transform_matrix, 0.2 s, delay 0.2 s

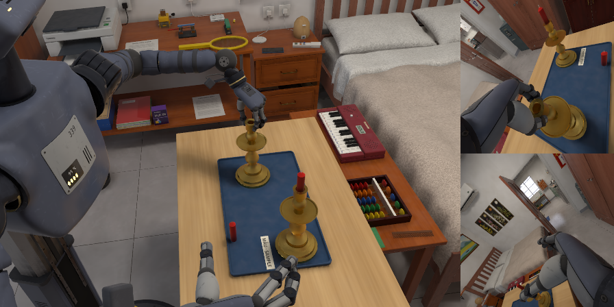R 521 -209 556, 6 98 -19, 100 -6 -2, 96, tips 15 -12 123, 21 106 124, 4 106 125, -13 107 122, -28 104 102. L 388 518 242, 0 0 -100, -89 46 0, 27, tips 17 -26 124, 24 -68 125, 5 -68 125, -9 -40 59, -21 -40 53. Camera 592 -514 1005, -20 74 -64, 98 21 -6
right matrix: 0.027 0.998 0.058 0.521 0.184 -0.062 0.981 -0.209 0.982 -0.016 -0.186 0.556; gripper: 0.096; thumb: 0.015 -0.012 0.123; index: 0.021 0.106 0.124; middle: 0.004 0.106 0.125; ring: -0.013 0.107 0.122; little: -0.028 0.104 0.102
left matrix: -0.458 -0.889 -0.003 0.388 -0.889 0.458 0.001 0.518 0.001 0.003 -1.000 0.242; gripper: 0.027; thumb: 0.017 -0.026 0.124; index: 0.024 -0.068 0.125; middle: 0.005 -0.068 0.125; ring: -0.009 -0.040 0.059; little: -0.021 -0.040 0.053

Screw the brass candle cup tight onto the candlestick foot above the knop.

right matrix: 0.027 0.998 0.057 0.520 0.185 -0.061 0.981 -0.209 0.982 -0.016 -0.186 0.556
left matrix: -0.930 -0.368 -0.003 0.389 -0.368 0.930 0.002 0.517 0.002 0.003 -1.000 0.242; gripper: 0.011; thumb: 0.015 -0.058 0.111; index: 0.022 -0.050 0.120; middle: 0.005 -0.052 0.119; ring: -0.010 -0.041 0.057; little: -0.021 -0.041 0.052
